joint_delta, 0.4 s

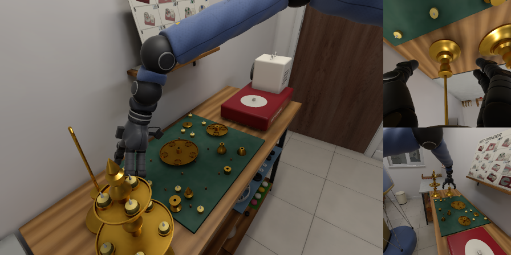R joints 102 35 -114 100 -44 8 6, 840 -47 917, 16 43 -89, -88 47 7, 132, tips 0 -78 176, 15 76 178, -15 77 178. Torso joints 684. Base. Camera 421 186 1373, 47 -67 -57, -84 -55 -5

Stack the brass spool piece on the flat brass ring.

R494538501529508503485472t500511500i500482500m500482500 B500500500
